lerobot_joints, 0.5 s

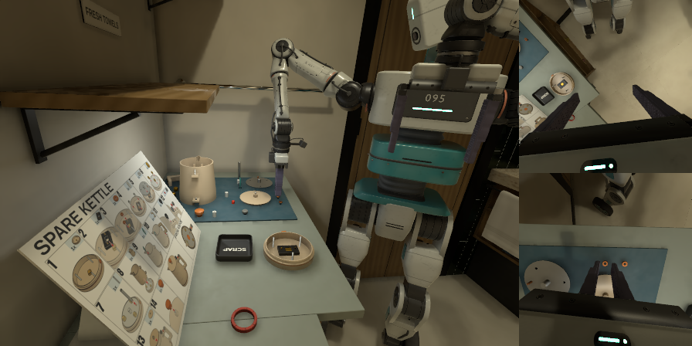R joints 13 121 -70 137 72 -31 99, 160 -448 842, 0 0 -100, 92 40 0, 27. L joints 110 3 -84 74 -72 102 -106, 439 -37 1137, 0 0 -100, 0 100 0, 128. Torso joints 393. Base. Camera 1043 -163 1261, -86 -36 -35, -40 91 5
{"right_j1.pos": 13.1, "right_j2.pos": 121.3, "right_j3.pos": -70.4, "right_j4.pos": 136.6, "right_j5.pos": 71.6, "right_j6.pos": -31.3, "right_j7.pos": 99.2, "right_grip.pos": 21, "left_j1.pos": 110.5, "left_j2.pos": 3.2, "left_j3.pos": -84.1, "left_j4.pos": 74.3, "left_j5.pos": -71.8, "left_j6.pos": 101.9, "left_j7.pos": -105.9, "left_grip.pos": 100, "t1.pos": 393.4, "forward.pos": 0.0, "left.pos": 0.0, "turn_left.pos": 0.0}

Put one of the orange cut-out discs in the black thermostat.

{"right_j1.pos": 13.1, "right_j2.pos": 119.8, "right_j3.pos": -71.0, "right_j4.pos": 136.3, "right_j5.pos": 69.2, "right_j6.pos": -31.8, "right_j7.pos": 101.2, "right_grip.pos": 21, "left_j1.pos": 110.5, "left_j2.pos": 3.2, "left_j3.pos": -84.1, "left_j4.pos": 74.3, "left_j5.pos": -71.8, "left_j6.pos": 101.9, "left_j7.pos": -105.9, "left_grip.pos": 100, "t1.pos": 393.3, "forward.pos": 0.0, "left.pos": 0.0, "turn_left.pos": 0.0}
